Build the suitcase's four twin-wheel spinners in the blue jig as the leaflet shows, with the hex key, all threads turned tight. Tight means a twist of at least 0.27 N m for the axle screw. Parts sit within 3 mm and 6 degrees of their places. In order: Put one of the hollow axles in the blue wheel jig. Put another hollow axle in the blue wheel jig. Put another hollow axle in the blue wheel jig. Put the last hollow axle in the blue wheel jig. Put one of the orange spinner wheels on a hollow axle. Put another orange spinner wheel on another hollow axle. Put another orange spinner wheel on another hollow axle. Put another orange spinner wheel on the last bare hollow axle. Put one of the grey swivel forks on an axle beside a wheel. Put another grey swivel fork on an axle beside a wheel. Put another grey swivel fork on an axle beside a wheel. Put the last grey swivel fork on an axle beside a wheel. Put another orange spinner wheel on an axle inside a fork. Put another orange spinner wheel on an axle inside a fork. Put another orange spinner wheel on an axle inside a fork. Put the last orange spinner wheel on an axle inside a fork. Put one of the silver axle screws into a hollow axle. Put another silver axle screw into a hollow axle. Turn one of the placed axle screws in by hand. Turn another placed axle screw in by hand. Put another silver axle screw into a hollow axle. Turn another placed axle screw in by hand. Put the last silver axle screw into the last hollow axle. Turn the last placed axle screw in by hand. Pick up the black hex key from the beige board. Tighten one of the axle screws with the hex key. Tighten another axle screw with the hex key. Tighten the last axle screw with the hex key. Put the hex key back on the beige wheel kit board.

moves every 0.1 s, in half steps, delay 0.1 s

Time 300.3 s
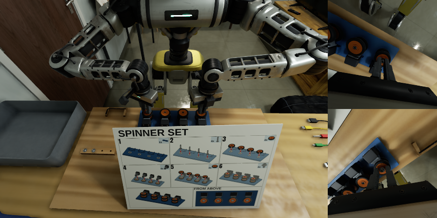C550 R474629354500600500408500539019e404577372 L535630352500600500599500510008e606564350

R500500500500380500500 L500500500500620503500
R500500500500382500500 L500500500499618501500
R500500500500382500500e497478492 L500500500499618501500
R500500500499380499500 L500500500500620500500
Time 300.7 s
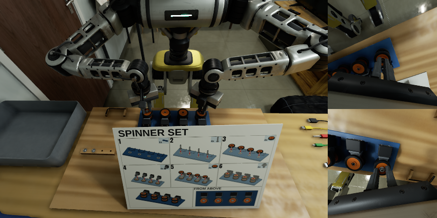C550 R474629354500600500411500454019e404574371 L535630352500600500572500430008e605560349

R500500500500380500500 L500500500500620500500e494482495
R500500500500382500500 L500500500500620500500
R500500500500382500500 L500500500501620501500e496482496
R500500500500380500500 L500500500500618503500
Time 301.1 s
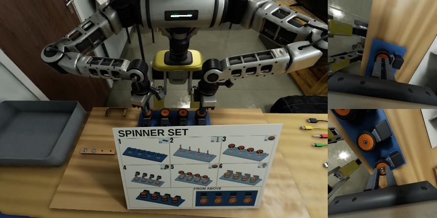C550 R474629354500600500478500402019e404570369 L535630352500600501492501400008e604556348

R500500500500380500500e503478491 L500500500499618501500e493480493
R500498500500380500500 L500500500499620501500
R500500500499382499500 L500500500500620500500
R500500500499382499500 L500502500500618500500
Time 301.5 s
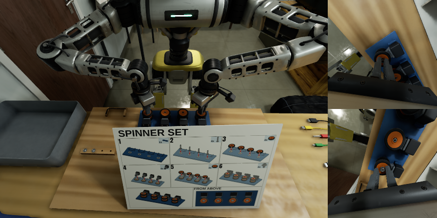C550 R474629354500600500561500421019e404566368 L535630352500600500418500442008e603552347

R499500499500380500500 L500502500500618500500e493482496
R500500500500380500500 L500502500500620500500
R500500500500380500500e504482493 L500502500500620500500
R500498500500380500500 L500502500499620501500
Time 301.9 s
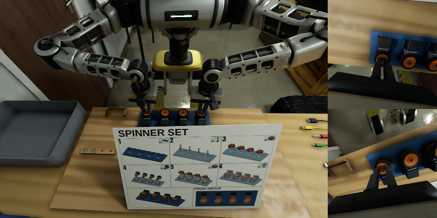C550 R474629354500600500600500497019e404563367 L535630352500600500403500526008e602549347

R501500499499382499500 L500502500499620501500
R500500500499384499500 L500502500500616500500
R500500500500396500500 L500500500500604500500e491482497
R500500500500414500500 L500500500500586500500
